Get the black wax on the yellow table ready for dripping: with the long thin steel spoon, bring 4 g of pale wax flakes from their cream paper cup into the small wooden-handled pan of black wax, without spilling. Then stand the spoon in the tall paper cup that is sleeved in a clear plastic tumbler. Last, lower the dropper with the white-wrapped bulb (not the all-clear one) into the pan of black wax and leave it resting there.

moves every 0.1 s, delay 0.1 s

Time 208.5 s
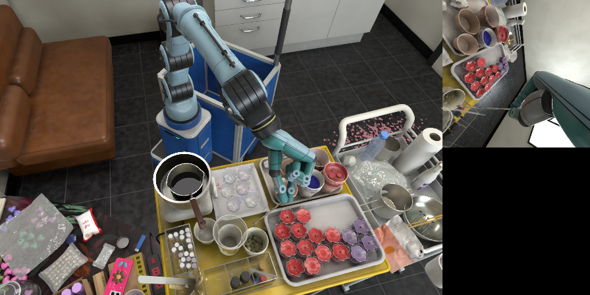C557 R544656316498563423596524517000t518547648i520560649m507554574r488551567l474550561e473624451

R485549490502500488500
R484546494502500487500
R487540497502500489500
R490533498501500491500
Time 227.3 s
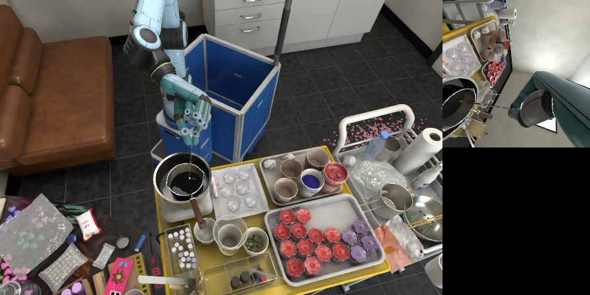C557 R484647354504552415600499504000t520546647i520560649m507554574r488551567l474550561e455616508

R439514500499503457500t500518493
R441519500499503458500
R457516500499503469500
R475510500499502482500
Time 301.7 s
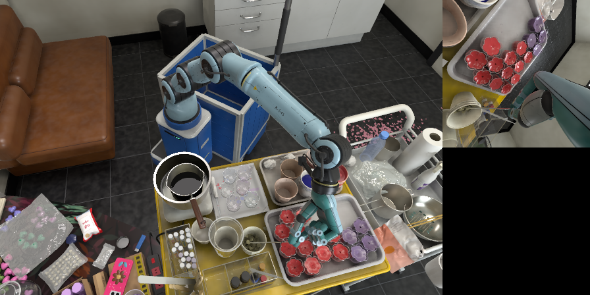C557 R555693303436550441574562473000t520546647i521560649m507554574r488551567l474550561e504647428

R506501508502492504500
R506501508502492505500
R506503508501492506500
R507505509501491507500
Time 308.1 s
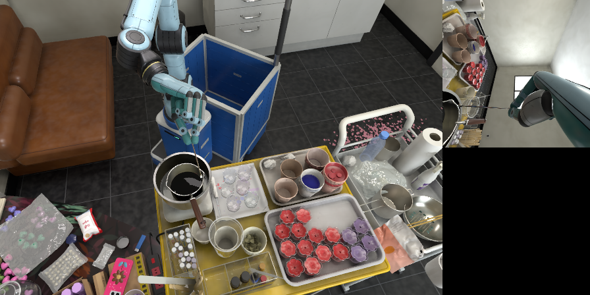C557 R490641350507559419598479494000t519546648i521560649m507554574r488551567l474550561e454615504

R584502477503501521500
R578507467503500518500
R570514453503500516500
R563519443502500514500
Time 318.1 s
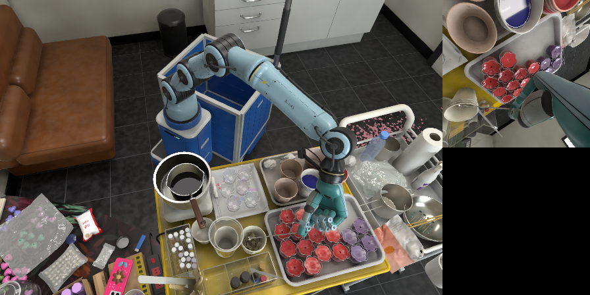C557 R563697311443536426559580493000t519546647i520559649m507554574r488551567l474550561e508645434

R505487520500483509500
R503486516500487506500
R502491509500492503500
R501497504
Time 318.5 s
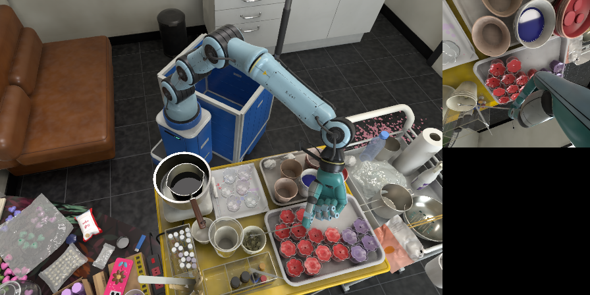C557 R565694316453529417549587503000t519546647i520560649m507554574r488551567l474550561e506640439

hold
hold
hold
R490489497501503488500
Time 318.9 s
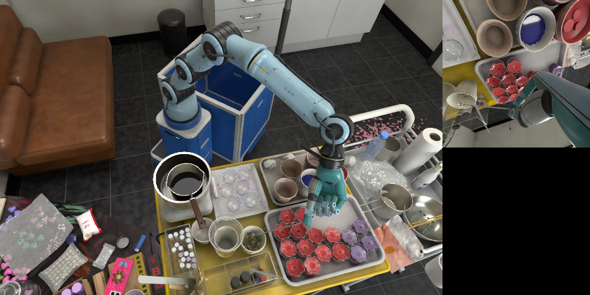C557 R566693317455529415548588504000t519546647i520560649m507554574r488551567l474550561e505640440

R481480493502506477500
R473471490502508469500
R471469489502508466500
R470468490502509464500
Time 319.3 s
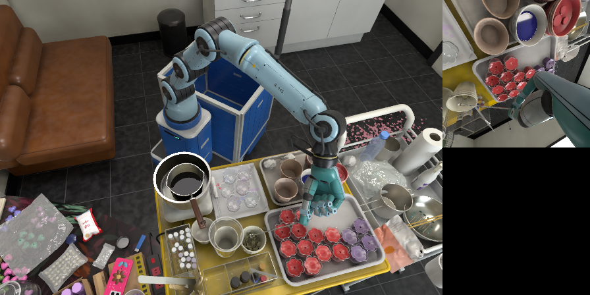C557 R562689316457538418564577502000t519546647i520560649m507554574r488551567l474550561e499636442

R469469490501509464500
R468473491500511465500
R467479492499512466500
R466488495498515468500
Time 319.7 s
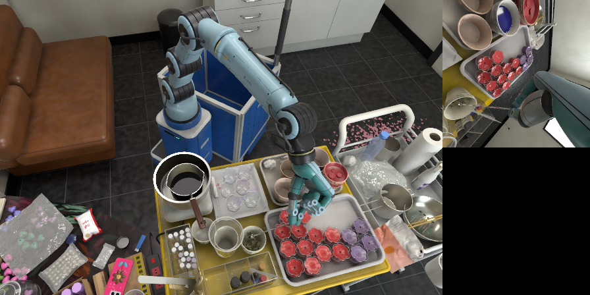C557 R553680313467554423588547495000t519546647i520560649m507554574r488551567l474550561e486629446

R467496497497516471500
R473503498497515477500
R481507499498513484500
R490509499499510492500
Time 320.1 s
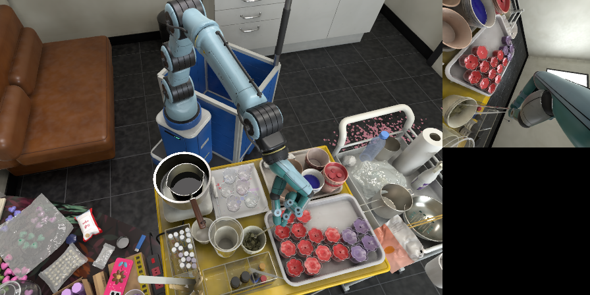C557 R543678311474563427596515479000t519546647i520560649m507554574r488551567l474550561e477624452

R497510499
R501511499500504501500
R503512499500503503500
R504510500501502504500
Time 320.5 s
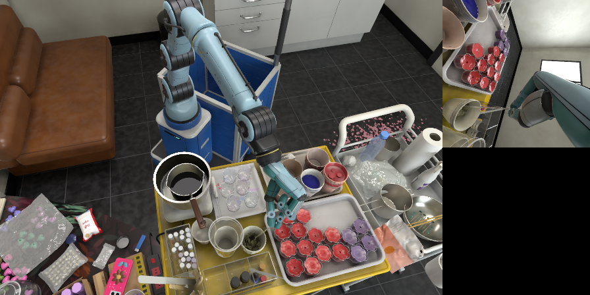C557 R540681311472564429595508470000t519546647i520560649m507554574r488551567l474550561e476624453

R505508500501500505500
R506506501501498505500
R507505501501497506500
R507504501501496506500
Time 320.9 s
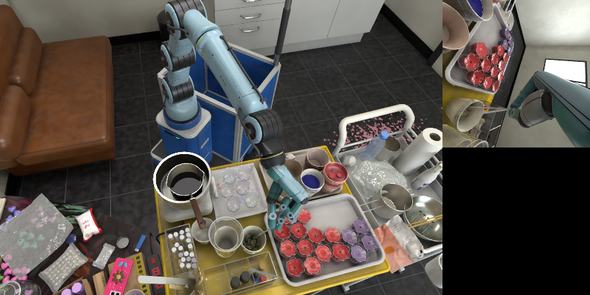C557 R542684311468563429594513469000t519546647i520560649m507554574r488551567l474550561e478625452

R507504501501496506500
R506504501501496506500
R506504502502496506500
R506503502502496506500
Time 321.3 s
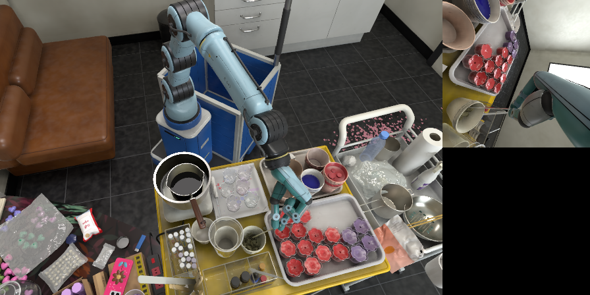C557 R544686311467562429594520474000t519546647i520560649m507554574r488551567l474550561e480626450

R507503501502496506500
R507503501501495506500
R507504501501495506500
R507503502501496505500
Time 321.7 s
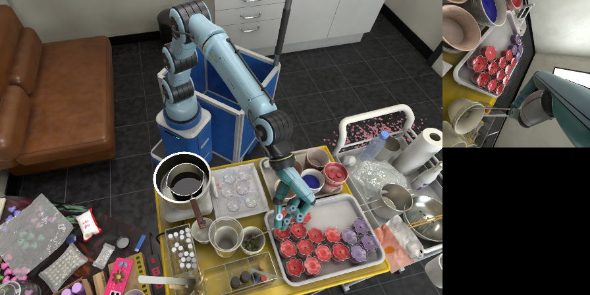C557 R546687312466561428594527479000t519546647i520560649m507554574r488551567l474550561e481627449

R507503502501496505500
R505503503501495505500
R504503504501493505500
R502502505501492504500
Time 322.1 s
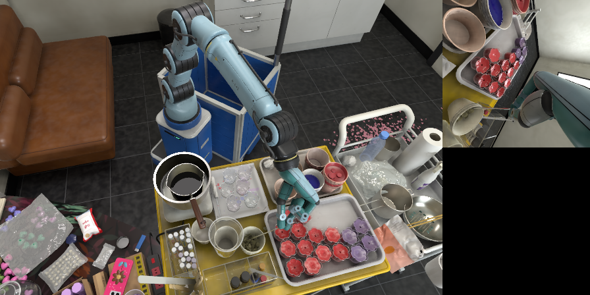C557 R548688312466559427593533484000t519546647i520560649m507554574r488551567l474550561e483628448

R500501506500491503500
R499501507500490502500
R499501507500490502500
R501501506501492503500
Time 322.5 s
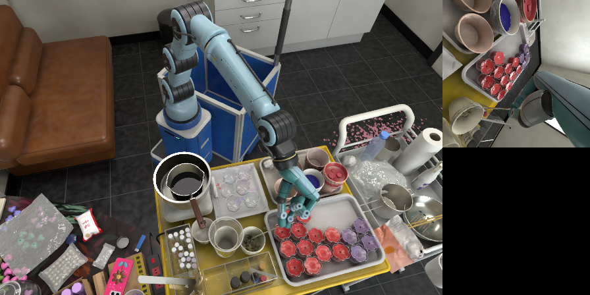C557 R549688314471558424593537493000t519546647i520560649m507554574r488551567l474550561e482627449

R503502505501494504500
R505502503500496506500
R506502501500498507500
R507502500500499507500
